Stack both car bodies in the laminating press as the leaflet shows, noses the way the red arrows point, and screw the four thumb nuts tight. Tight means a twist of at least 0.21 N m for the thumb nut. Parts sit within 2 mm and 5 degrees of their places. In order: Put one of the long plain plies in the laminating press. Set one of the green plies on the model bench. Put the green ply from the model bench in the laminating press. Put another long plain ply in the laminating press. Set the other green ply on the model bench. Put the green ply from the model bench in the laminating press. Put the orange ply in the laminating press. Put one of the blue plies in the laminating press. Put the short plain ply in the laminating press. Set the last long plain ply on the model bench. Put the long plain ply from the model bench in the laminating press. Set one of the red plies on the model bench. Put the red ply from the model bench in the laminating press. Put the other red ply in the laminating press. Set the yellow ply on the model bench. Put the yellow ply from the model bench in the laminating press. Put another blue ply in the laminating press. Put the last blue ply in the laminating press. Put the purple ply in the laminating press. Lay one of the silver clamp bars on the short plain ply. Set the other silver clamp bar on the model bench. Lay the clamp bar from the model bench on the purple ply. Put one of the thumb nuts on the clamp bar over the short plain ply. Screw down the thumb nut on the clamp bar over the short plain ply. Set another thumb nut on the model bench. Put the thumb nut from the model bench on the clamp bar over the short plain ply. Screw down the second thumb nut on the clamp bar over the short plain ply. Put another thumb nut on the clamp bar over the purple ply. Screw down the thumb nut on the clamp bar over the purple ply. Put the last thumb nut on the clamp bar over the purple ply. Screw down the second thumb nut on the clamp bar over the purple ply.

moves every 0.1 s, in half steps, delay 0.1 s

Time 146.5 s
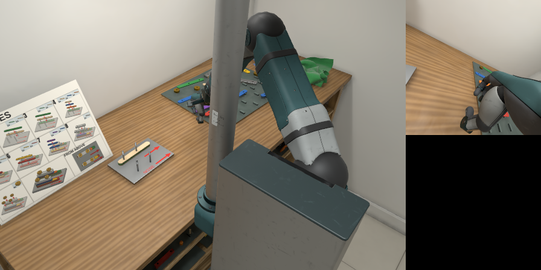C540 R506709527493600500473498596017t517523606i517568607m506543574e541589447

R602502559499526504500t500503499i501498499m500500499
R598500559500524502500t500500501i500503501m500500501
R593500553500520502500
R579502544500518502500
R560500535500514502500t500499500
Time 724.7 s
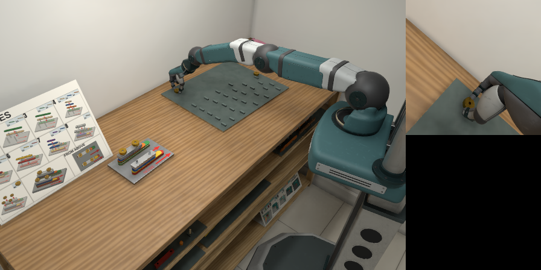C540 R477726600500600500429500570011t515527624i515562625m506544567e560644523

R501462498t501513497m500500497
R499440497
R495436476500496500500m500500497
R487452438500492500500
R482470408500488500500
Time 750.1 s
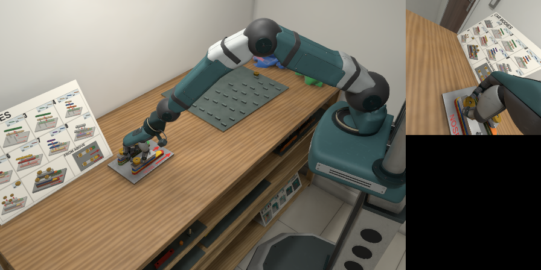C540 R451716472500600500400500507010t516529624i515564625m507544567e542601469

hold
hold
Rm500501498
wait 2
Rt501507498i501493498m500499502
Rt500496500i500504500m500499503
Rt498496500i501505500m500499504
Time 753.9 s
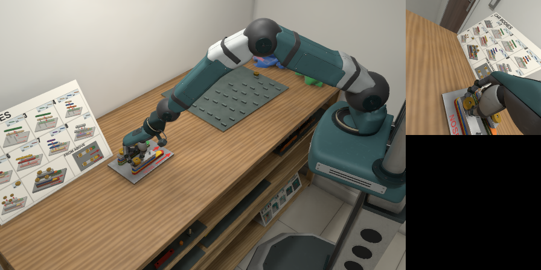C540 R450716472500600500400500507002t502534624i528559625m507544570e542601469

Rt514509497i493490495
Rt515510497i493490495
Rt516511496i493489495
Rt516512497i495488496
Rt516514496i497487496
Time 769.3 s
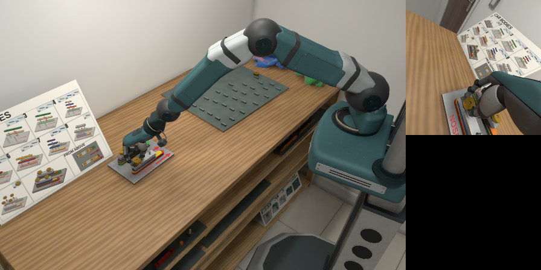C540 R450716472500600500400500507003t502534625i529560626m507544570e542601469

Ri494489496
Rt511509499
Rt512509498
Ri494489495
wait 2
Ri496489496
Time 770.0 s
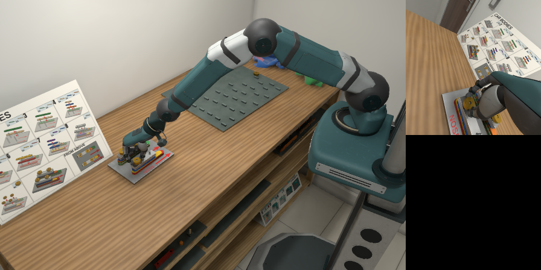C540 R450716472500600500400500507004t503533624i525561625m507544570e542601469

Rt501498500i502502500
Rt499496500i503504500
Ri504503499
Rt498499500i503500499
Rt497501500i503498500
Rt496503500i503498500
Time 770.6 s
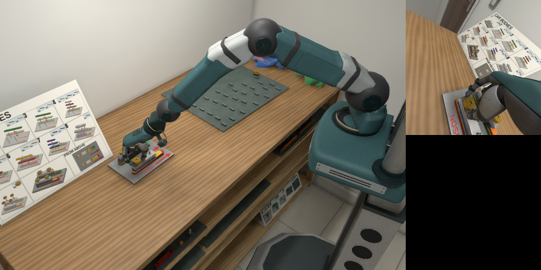C540 R451716472500600500400500507009t501529624i530564624m507544570e542601469

Rt498504500i501497500
Rt503507500i498494499
Rt509511500i494489498
Rt512513498i493486496
Rt513508500i494489497
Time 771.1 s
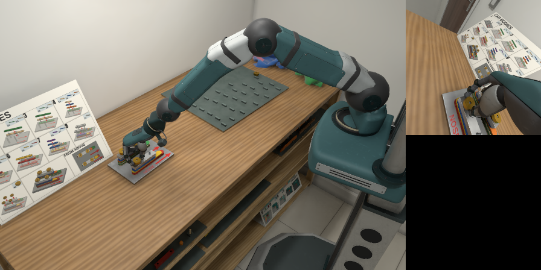C540 R451716472500600500400500507001t501535624i530559625m507544570e542601469

hold
Ri494489496
Rt511508499i494489496
hold
Ri495489496
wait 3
Rt508511499
Rt503504500i500495498
Rt498498500i503501499
Rt499496500i503503500
Rt503494500i498505500
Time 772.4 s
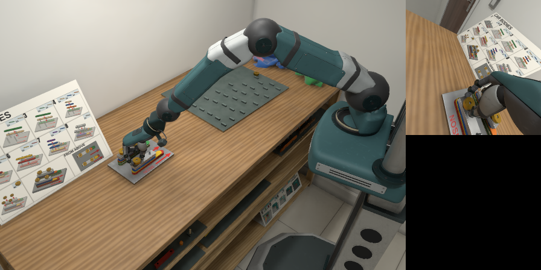C540 R450716472500600500400500507003t500533624i530560625m507544570e542601469

Rt509493500i492507500
Rt513493500i487506500
Rt501500500i499500500
Rt500501500i500500501m500500501
Rt505499500i495502500m499500504
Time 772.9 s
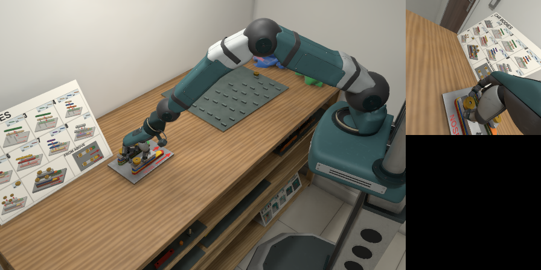C540 R451716472500600500400500507014t508526625i523567625m507544570e542601469

hold
Rt506508500i494497500
Rt502507500m500500501
Rt501501500i499495500
Rt501504499i500497499
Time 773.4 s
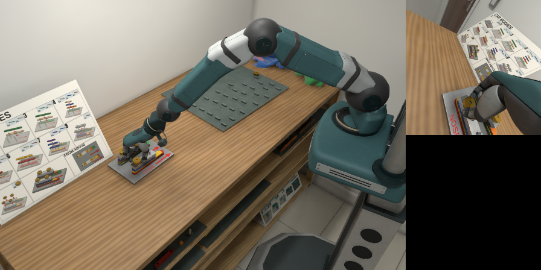C540 R451716472500600500400500507013t514528625i516567626m506544574e542601469

Rt501510498i501492498m500500499
Rt502516496i502489497m500500497
Rt502518495i502487496
Rm500500497
Rt502516495m500500497
Rm500500497
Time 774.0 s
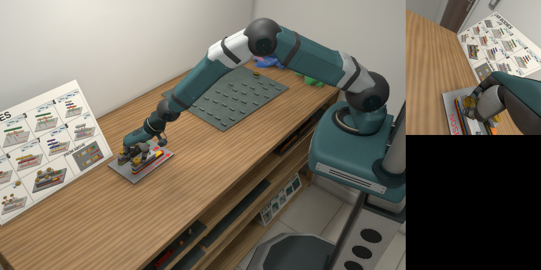C540 R451716472500600500400500507010t514529625i516565625m506544571e542601469

Rt502515496m500500497
hold
Rm500500497
hold
Rm500500497
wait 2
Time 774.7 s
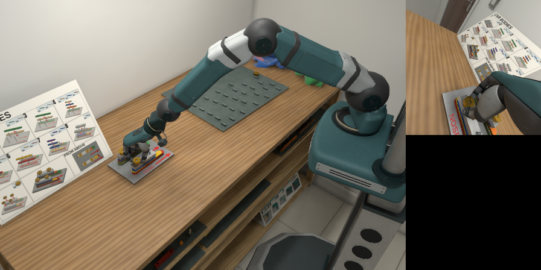C540 R451716472500600500400500507011t514529625i516565625m506544564e542601469

Rm500501498
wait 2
Rt501512497i501489497m500500501
Rt500499500i500501500m500499502
Rt500495500i501505500m500499503
Rt495497500i505504500m500500503
Rt489501500i510500500m500500503
Rt486506500i514494500
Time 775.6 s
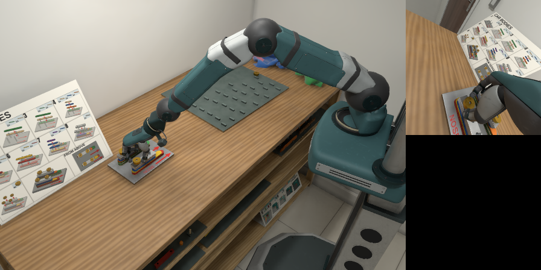C540 R451716472500600500400500507017t511525625i519569625m506544566e542601469

Rt488508500i512492500m500500502
Rt496509499i505491499
Rt505512499i497489498
Rt511514499i492487496m500500501
Rt513508500
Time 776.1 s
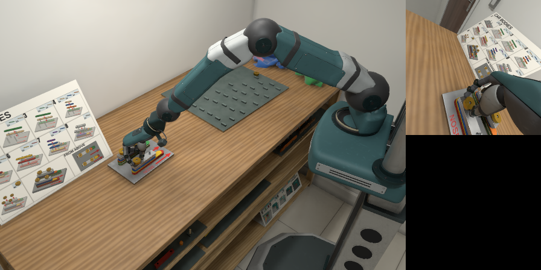C540 R451716472500600500400500507000t500536624i530559625m506544568e542601469

Rm500500501
Rt513508499i494490496
Rt513508498i493490496
Rt514509498i492490496
Rt515509497
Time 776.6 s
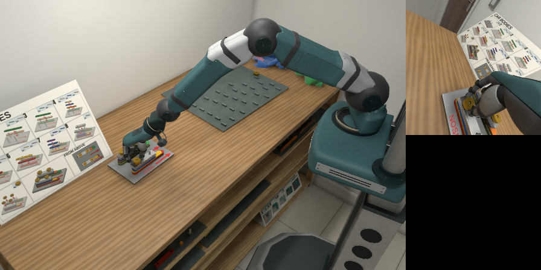C540 R450716472500600500400500507003t502535624i526561625m506544569e542601469

Rt516510497i494489495
Ri495489496m500500501
Rt516511497
Rt511497501i497502500
Rt511494501i498505500
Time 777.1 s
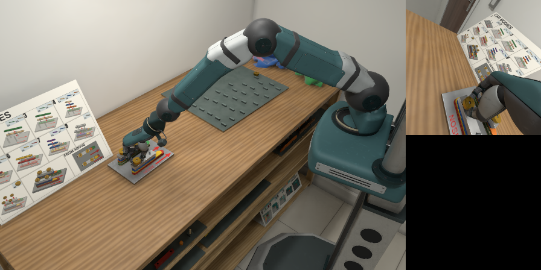C540 R450716472500600500400500507008t505531624i516564625m506544570e542601469

Rt510493501i498506500
Rt502497500i501504500
Rt492499500i508501500
Rt486504500i514496500
Rt485508500i515492500
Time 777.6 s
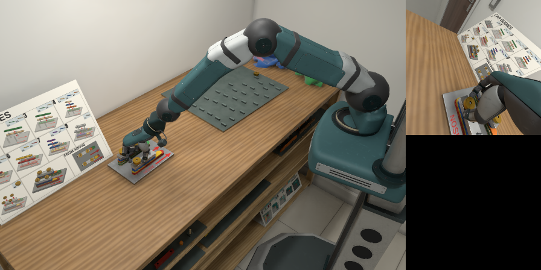C540 R451716472500600500400500507016t507525625i523568626m506544570e542601469

Rt491509500i508492500
Rt501511500i500490499
Rt509514499i493487497
Rt511514499i492487496
Rt512507500i494491497
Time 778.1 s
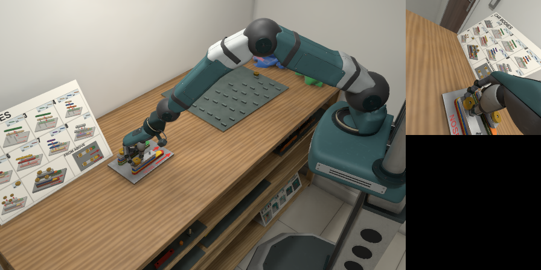C540 R451716472500600500400500507000t500536625i529559626m506544570e542601469

Rt512507499
Rt513507499i494491496
Rt514508498
Rt515508497i493491495
Rt516509497i493490495
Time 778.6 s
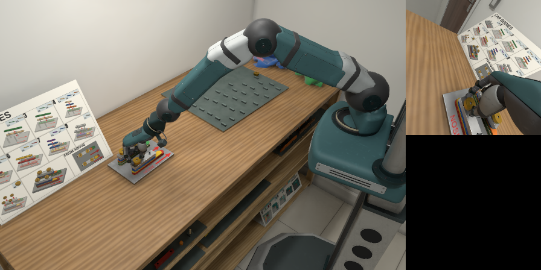C540 R450716471500600500400500507002t501535624i525560625m506544570e542601469

Rt517510497i493490496
Rt518511497
Rt516512497
Rt511495501i498504500
Rt511492501i498507500
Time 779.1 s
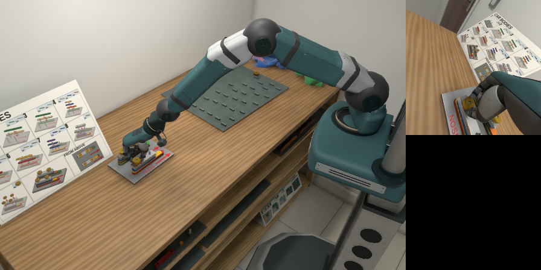C540 R450716472500600500400500507006t505532623i516563625m506544570e542601469

R503498499t509493501
Rt498498500i505503500
Rt488502500i512498500
Rt484507500i515493500
Rt488509500i511492500
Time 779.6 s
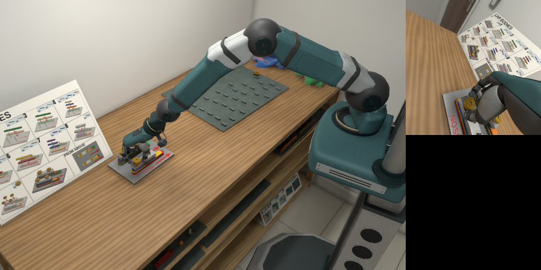C540 R451716472500600500400500507015t506526624i524568625m506544570e542601469

Rt497510500i503491499
Rt507512500i496489498
Rt512513499i493486496
Rt512508500i494490497
Rt512507500i494491497
Rt512507499i493491496
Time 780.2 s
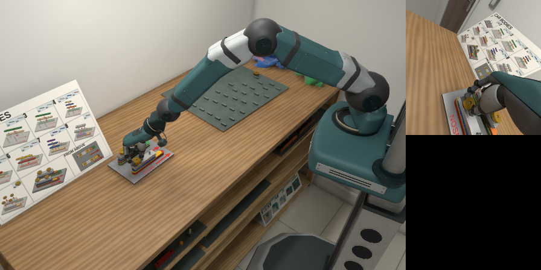C540 R451716472500600500400500507001t501535625i528559625m506544570e542601469

Rt513508498
Rt514508497i493491495
Rt516509497i493491496
Rt517510497i493491496
R501498507t518511497
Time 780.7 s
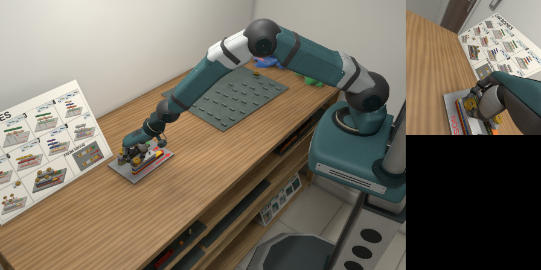C540 R450716471500600500400500507006t501533623i520562625m506544570e542601468

hold
Rt512510498i500489497
Rt510503500i499496499
Rt511494501i498505500
R503498499t511492501i498507500
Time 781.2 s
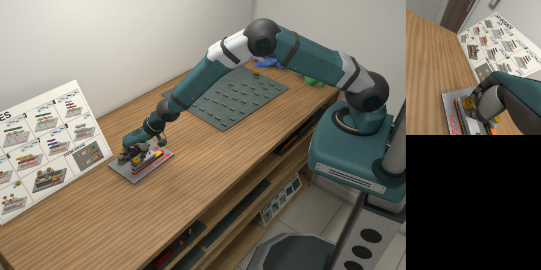C540 R450716472500600500400500507010t507530624i516565625m506544570e542601469

Rt509494501
Rt502498500i500503500
Rt499499500
Ri501500500
Rt500499500i499500500
Ri499500500m500500502
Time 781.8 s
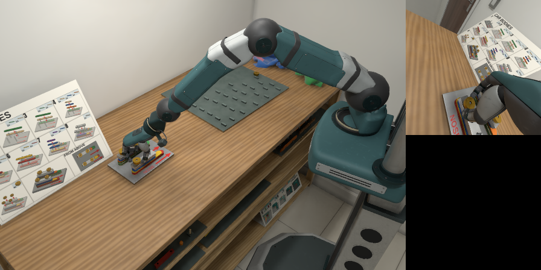C540 R451716472500600500400500507018t515524624i515570625m506544570e542601469

hold
Rt500498500i500502500m500500502
R500500500504496502500m500500502
R500500500506490500500m500500502
R500500500508488501500m500500502
R501500498508488501500
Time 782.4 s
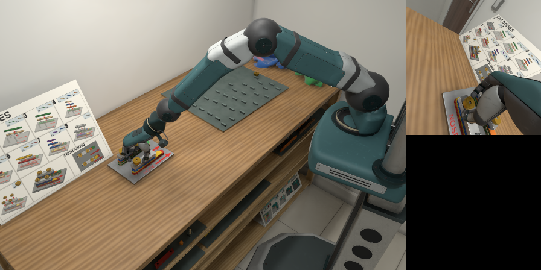C540 R451716472499600503400499503021t515522624i515572625m506544573e542601469

R501500498508488501500
R501500498508488501500
R501500498508488501500
R501500498510488502500
R501500498510488502500
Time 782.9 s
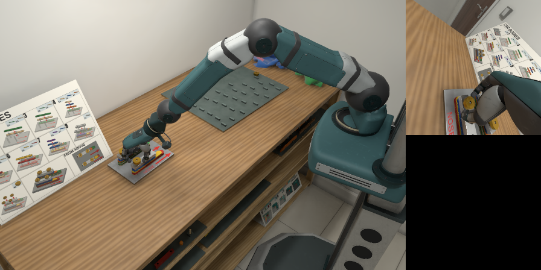C540 R451716472498599511400498492021t515522624i515572625m506544574e542601468

R501500498508488501500
R501500498508488501500
R503500499508488501500
R502500501508488501500
R500500500510488502500
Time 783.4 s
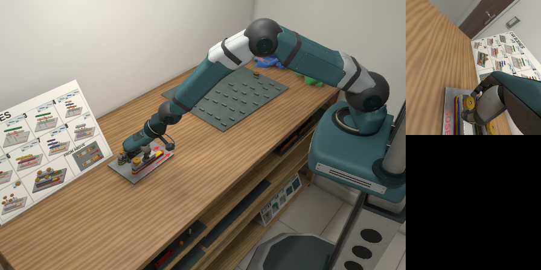C540 R451716472495598519402498481021t515522624i515572625m506544574e542601467

R501502498510488502500
R501502498508490501500
R501500498508490501500
R501500498510488502500
R503500499510488502500
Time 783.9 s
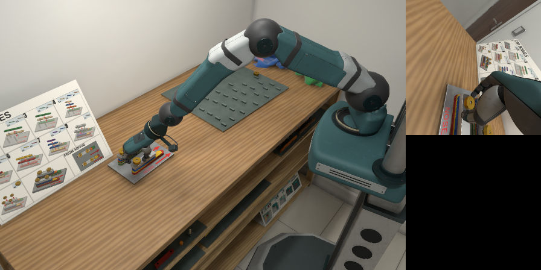C540 R451716471491596526404499471021t515522624i515572625m506544574e542601467

R503500499508490501500
R500500500506494500500
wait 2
R500500500500500500500
Rt500504500i500496500
Rt500505500
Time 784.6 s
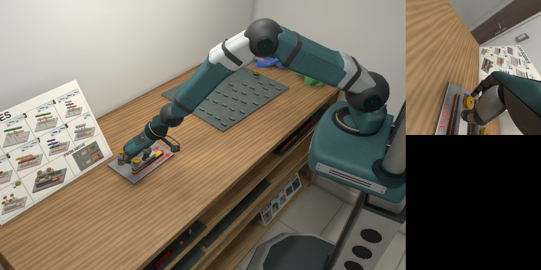C540 R451716472488595530407500464020t515523624i515572625m506544574e543600466

Ri500495500
Rt500504500i500495500
Rt500504500i500495500
Rt500499500i500495500
Rt501503499i501496499
Rt502512497i502489497m500500498
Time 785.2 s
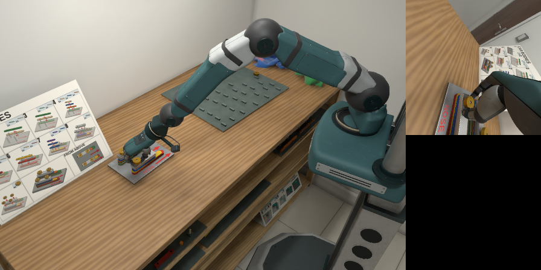C540 R451716472488595530407500465013t515527624i515565625m506544574e543600466

Rt502521494i503482494m500500497
Rt502522493i503480493m500500497
Rt502522493i503479492m500500497
R501500498t503521493m500500497
Rm500500497
Rm500500497
hold
R500500500493510497500t504521493m500500497
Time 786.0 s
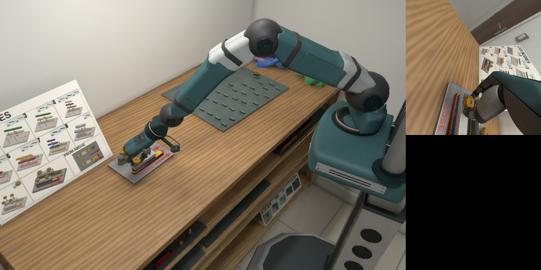C540 R451716472488595530406500465010t514529624i515564625m507544568e542601467

R499498502483522495500
R499498502477528493500m500500497
R499498502476532494500
R498498504476532496500
R498498504476534496500t506521493m500501499
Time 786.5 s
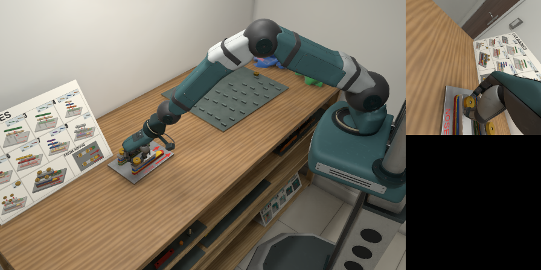C540 R451716472497599516401500485010t513529624i515564625m507544564e542601468

R498498504475534498500
R500500504476534501500
R501500503476534501500
R501500503475534503500
R500500504476534505500t510521493i503480493
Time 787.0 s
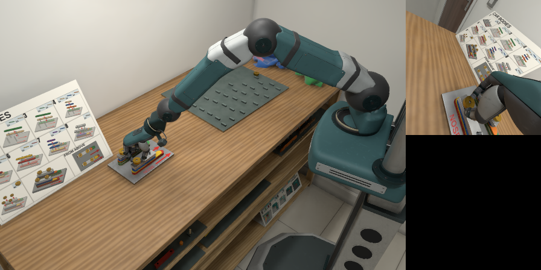C540 R451716472499600497401500512010t510530623i515563625m507545563e542601469

R502500505476534505500
R502500505476532505500
R501500503477530508500
R502500501478530510500
R501502503478528510500t511521493i503481493
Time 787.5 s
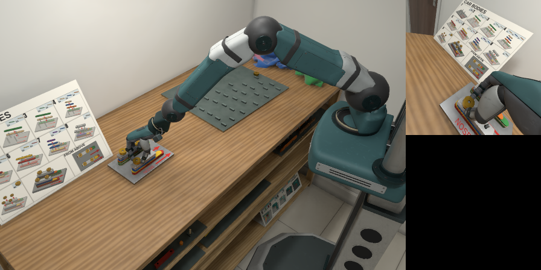C540 R451716473489596476409500542009t510530623i515564625m507545563e543600471

R501502503486518507500
R499500502494508504500
hold
hold
Rt505512497i502489497
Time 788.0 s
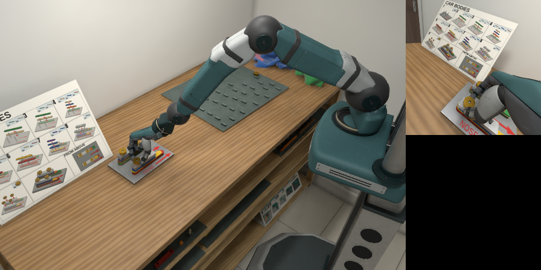C540 R451716472482593470414500552010t513529624i515564625m507545563e543600471

Rt500501500i500499500
Rt500498500i500502500
Rt500496500i500504500
Rt501494500i500506500m500500502
R500500500t502494500i500506500m500499506
Rt502497500i500503500m500498507
Ri500501500m499499507
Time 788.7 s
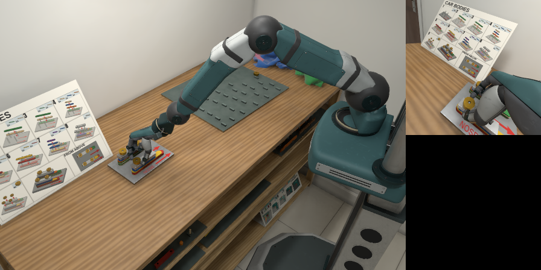C540 R451716472481593469414500552020t513522624i515570625m507544566e543600471

Rm499500505
hold
R501490503m500500502
R502468505
R508456523501502498500
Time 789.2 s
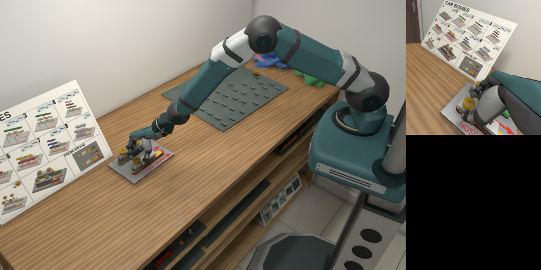C540 R451715473481593469414500552021t515521624i515572625m506543573e543600471

R519464553503504497500
R528480583505506498500
R532492598508508497500
R535498603508510497500
R535500603508510497500
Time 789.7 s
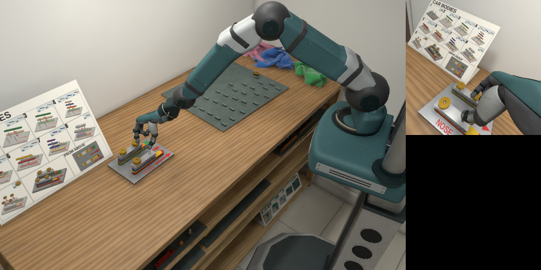C540 R456708488482595474417499556021t515521624i515572625m506543574e548593477

R536502606508510497500
R535502608509510495500
R537500609509510495500
R535500608509510495500
R537500609507510494500
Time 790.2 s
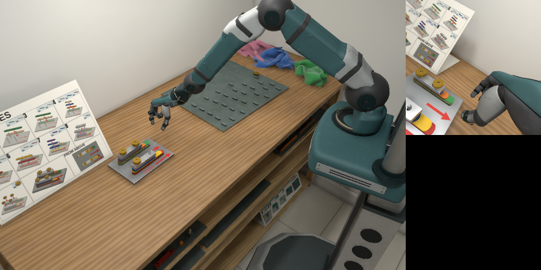C540 R467708518483597483423498563021t515521624i515572625m506543574e553591491

R538502607507510494500
R538500607507508494500
R535500608507508494500
R535500608507508494500
R538502607507508494500
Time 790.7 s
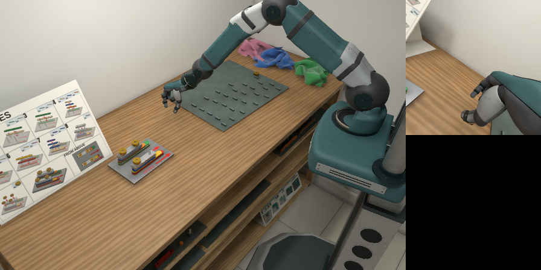C540 R476709542487599489427498569021t515521624i515572625m506543574e557593501

R538502607507508494500
R537500609506508496500
R537500609505508493500
R538500607505508493500
R538500607505506493500
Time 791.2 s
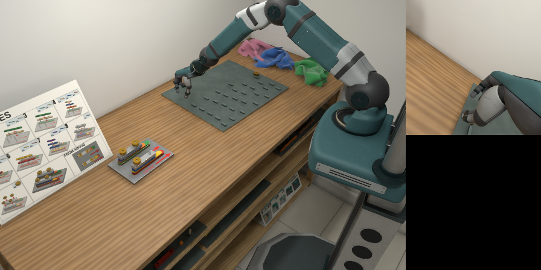C540 R487709572493600495433499574021t515521624i515572625m506543574e563599514

R536500606507506494500
R536500606505506493500
R535500602505506493500
R531500591504504495500
R525500574504502495500
